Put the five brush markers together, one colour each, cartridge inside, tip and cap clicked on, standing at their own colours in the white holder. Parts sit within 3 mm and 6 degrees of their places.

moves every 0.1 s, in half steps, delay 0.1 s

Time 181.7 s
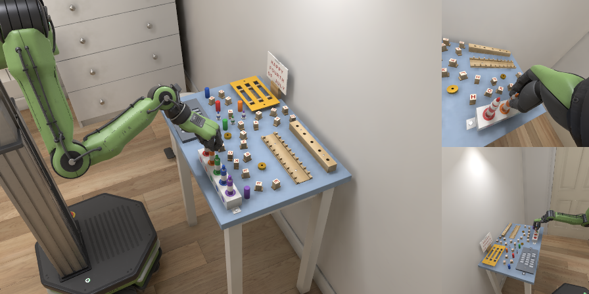C543 R483703468510599510595494469005t515537624i524557625m505556625r490543556e397670425

R502496500500502500500t500498500i500503500m500503500
R500486500t500497500i500504500m500504500
R500462500498502498500t500494500i500506500m500507500r500499502
R508448510496498496500t500491500i500508500m500509500r500499505
R527460533498490494500r500499505
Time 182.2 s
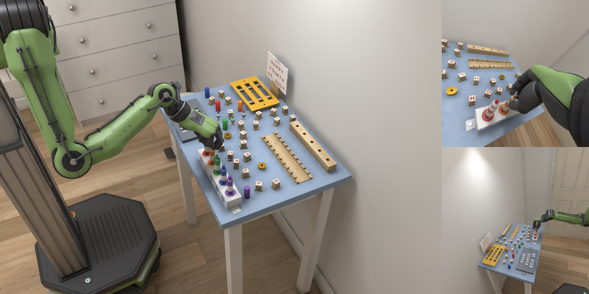C543 R483699468510599509594493467014t515532624i524562625m505561625r490543556e398670425

R544484558500480496500m501504500r500499506
R555506580500472500500r500499505
R556520594498466502500r500499504
R550530600496464504500r500499503
R544536600494464506500
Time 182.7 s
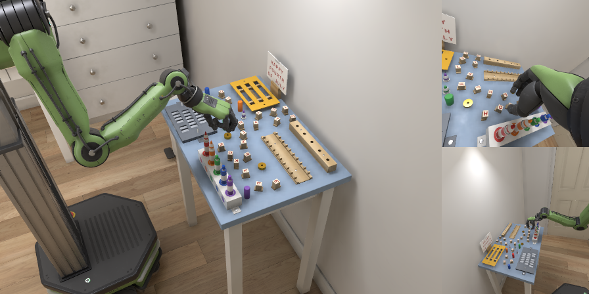C543 R493696484510599510598492485028t515525624i524568625m506568625r490541564e406674442

R542538602494464506500
R540540602492464506500
R538540604492462506500
R538540604492464506500
R536538604492464504500
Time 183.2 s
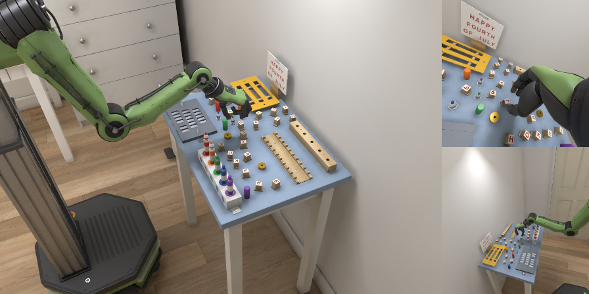C543 R503706510502600505598497518028t515525624i524568625m506569625r490540566e415674468

R532538599492466502500
R526536593496470500500
R519530573498478498500
R508522538
R502514510
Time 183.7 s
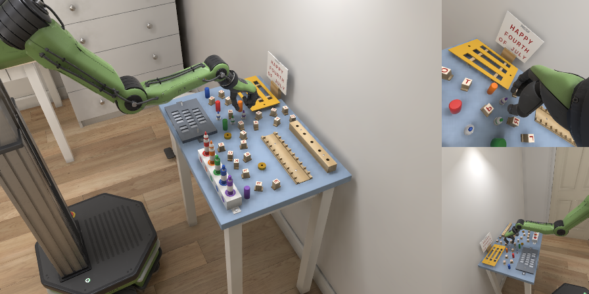C543 R510715534499600500590501544028t515525624i524568625m506569625r490540566e425665487

hold
R500502500
hold
hold
R498516500t500504500i499496500m500495500
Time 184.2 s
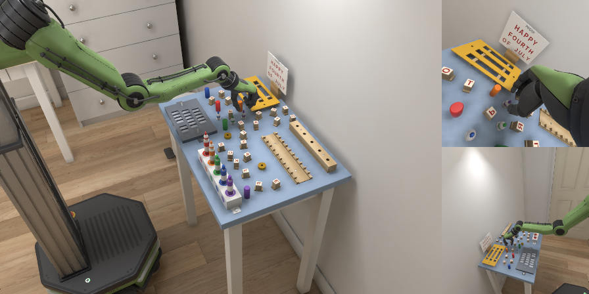C543 R511717535500600500589500545028t515525624i524568625m506569625r490540566e426664488

R498532498
R498540498t500504500i500496500m500495500
R500534500t500503500i500496500m500495500
R500526500t500503500i500496500m500495500
R500518500t500503500i500495500m500495500
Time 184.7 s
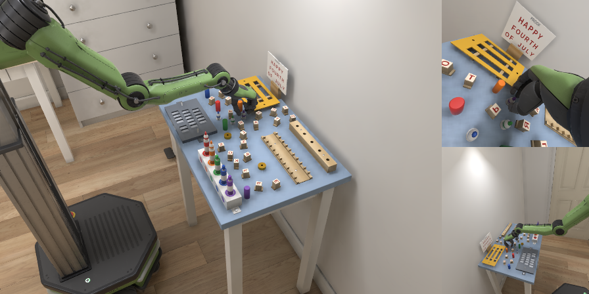C543 R510724535500600500589500545018t515530624i524563625m506562625r490540566e426664488

R500508500t500503500i500495500m500495500
Rt500503500i500495500m500495500
R500500500t500504500i500495500m500495500
R500496500t500499500i500495500m500500499
R500474500t500502499i500499499m500499499
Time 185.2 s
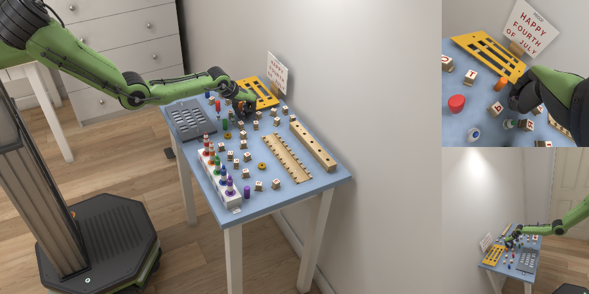C543 R510726535500600500589500545008t515532624i524556626m507556626r490540566e427664488

R498452494t501509498i499497499m499496498r500500499
R497448464500510502500t502516496i499496498m499493498r500500497
R493460428500524506500t501513496
R492468400502534508500i498494497m500493497r500500497
R488470391504540508500t501512496i498492497m500492496r500500497
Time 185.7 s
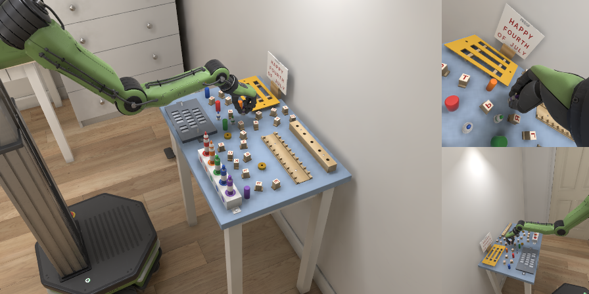C543 R510717528498600500592502538005t515535624i524556626m506555626r490540564e424667483

R486472389504542506500t501514495r500500497
R484472389504544504500t501515495r500500497
R485470387504546502500r500501497
R485470387502548500500i498492497
R483470387502548500500
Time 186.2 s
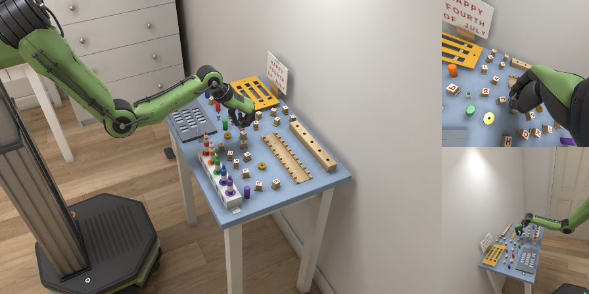C543 R507709500495600505600505501005t516535624i524555625m506555625r490540559e419672464

R482472389500548500500r500501498
R480470389498548498500
R480470389498548498500
R478472389496550496500r500501499
R478472389494550496500
